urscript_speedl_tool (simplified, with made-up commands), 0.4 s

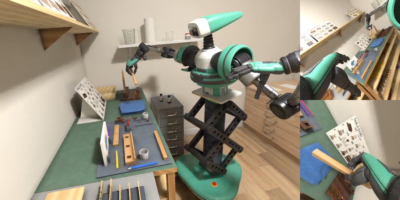R -160 258 1364, -6 91 41, -97 4 -24, 12, tips 15 33 124, 23 60 126, 6 60 125, -10 42 57, -21 38 54. L 334 205 627, -43 87 24, 76 49 -43, 96, tips 15 12 123, 21 -106 124, 4 -106 125, -13 -107 122, -28 -104 102. Base. Camera 1315, -3 34 94, 100 8 0

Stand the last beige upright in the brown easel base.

right: speedl(in_tool([-0.267, 0.010, 0.063, 0.04, -0.40, 0.03]), a=5)
right: rq_move(254)
right: set_thumb([0.000, 0.000, 0.000])
right: set_index([0.000, 0.000, 0.000])
right: set_middle([0.000, 0.000, 0.000])
right: set_ring([0.000, 0.000, 0.000])
right: set_little([0.000, 0.000, 0.000])
left: speedl(in_tool([0.000, 0.000, 0.000, 0.00, 0.00, 0.00]), a=5)
left: rq_move(0)
left: set_thumb([0.000, 0.000, 0.000])
left: set_index([0.000, 0.000, 0.000])
left: set_middle([0.000, 0.000, 0.000])
left: set_ring([0.000, 0.000, 0.000])
left: set_little([0.000, 0.000, 0.000])
set_base([0.000, 0.000, 0.000])
